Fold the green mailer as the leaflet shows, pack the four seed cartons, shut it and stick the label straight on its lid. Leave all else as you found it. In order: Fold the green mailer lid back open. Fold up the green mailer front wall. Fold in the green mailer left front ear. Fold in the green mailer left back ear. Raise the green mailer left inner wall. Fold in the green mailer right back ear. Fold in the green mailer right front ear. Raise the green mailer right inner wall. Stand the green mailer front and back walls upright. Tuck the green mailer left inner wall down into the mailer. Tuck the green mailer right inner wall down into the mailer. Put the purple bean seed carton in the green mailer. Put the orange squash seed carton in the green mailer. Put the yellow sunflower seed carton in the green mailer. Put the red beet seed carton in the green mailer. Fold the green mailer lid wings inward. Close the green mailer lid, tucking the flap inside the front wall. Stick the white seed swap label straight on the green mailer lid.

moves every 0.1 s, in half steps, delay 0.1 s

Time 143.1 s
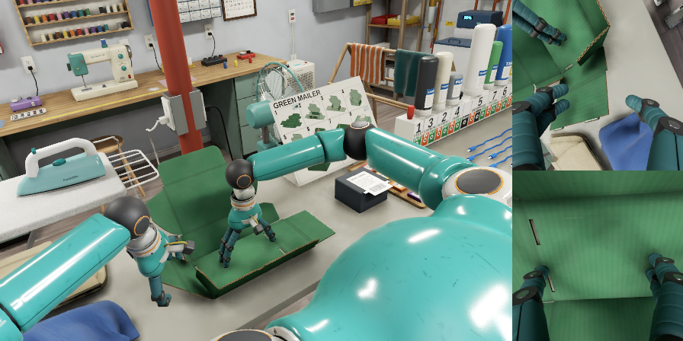C530 R477665435497600503414499449126t500424645i512575646m488574646e552598447 L438638390503593535493535407084t500551644i512450646m488450646e404586302

R500498500t500510504i500495502 L515482510491524505500
R500484500t500510504m500497502 L517482514491528505500
R517476514502494499500i500496502m500499501 L518486511489528505500
R549474538507482496500t500499500i500502500m500501500 L517486509489528505500
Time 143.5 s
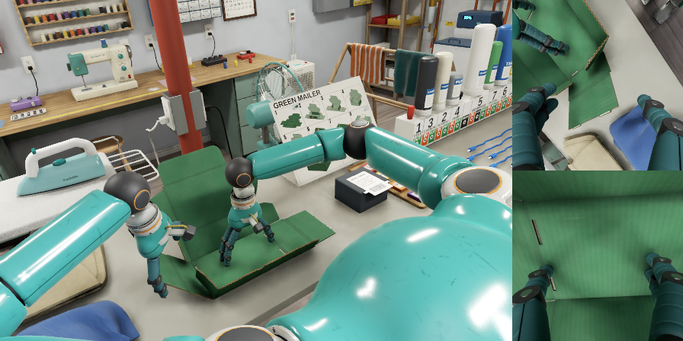C530 R477664435498600502414499450123t500432648i512571648m488573647e552597447 L441631392505595530478530407109t500564646i512437647m488437647e404585308

R570476554508472493500t500493497i500504499e564470519 L517488509491526505500
R578478558510468493500t500492497m500501499 L520488511491526505500
R575480557510468491500t500494497 L520490517491528505500
R575480557510470491500 L523496527492528507500
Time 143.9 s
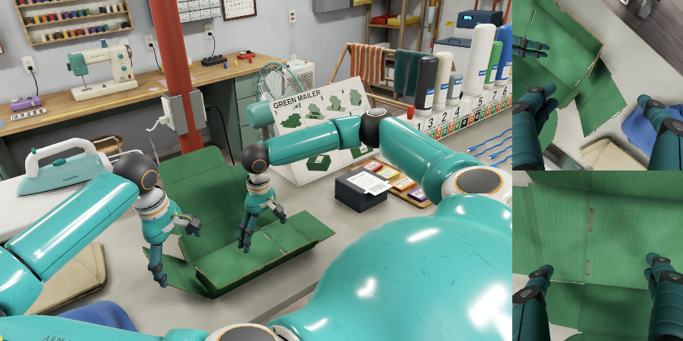C530 R490658446501600509424506435126t500428647i512573647m488573647e564592451 L445628393507598521458522412110t500564646i512437647m488437647e405584317

R564482554508470491500 L528500538494528508500
R545488547505466494500t500499500 L532504545496528507500
R527494540503466495500 L533506547498528509500
R513496538500466494500 L531506547498526509500
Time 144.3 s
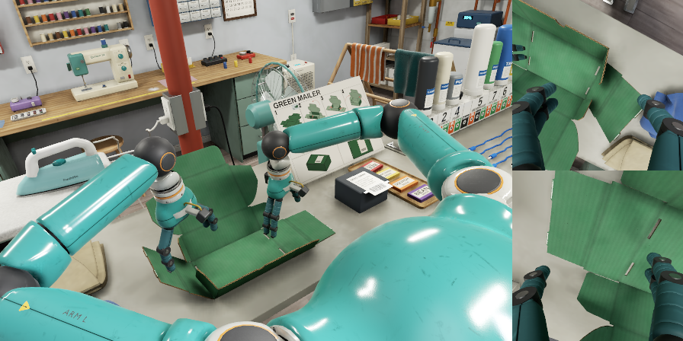C530 R504655458503599515443514419126t500425645i512574647m488574647e577588452 L451628401506599515439515422110t500564646i512437647m488437647e409585331

R509496537498464494500e508492500 L531508549497526509500
R509498537499464496500e510492499 L534512550497528509500e533496561
R509498537499464496500 L536520550498526509500
R510498535499464496500 L537534554498522509500
